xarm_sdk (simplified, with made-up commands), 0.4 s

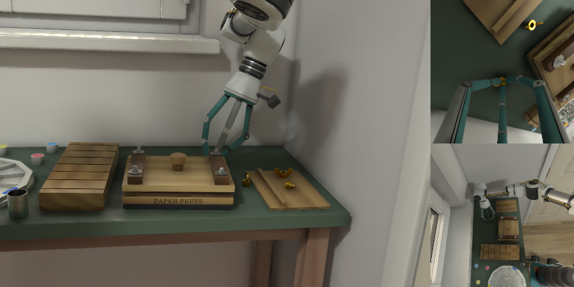R 591 -360 17, -18 34 -92, -43 81 39, 12, tips 0 -9 200, 13 8 200, -12 7 200. Base. Camera -451 -380 380, 95 2 -30, 4 -100 5
arm.set_servo_cartesian([590.6, -359.6, 17.4, 157.3, -0.1, -152.0])
arm.set_gripper_position(59)
arm.move_thumb(0.0, -8.9, 200.0)
arm.move_index(12.6, 8.0, 199.9)
arm.move_middle(-11.6, 7.3, 199.6)
base.move(0.0, 0.0, 0.0)

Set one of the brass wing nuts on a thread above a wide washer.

arm.set_servo_cartesian([586.7, -355.1, 18.7, 172.0, 0.0, -152.0])
arm.set_gripper_position(0)
arm.move_thumb(0.0, -5.0, 198.0)
arm.move_index(4.4, 2.4, 196.9)
arm.move_middle(-3.9, 2.5, 197.2)
base.move(-0.1, 0.1, 0.0)
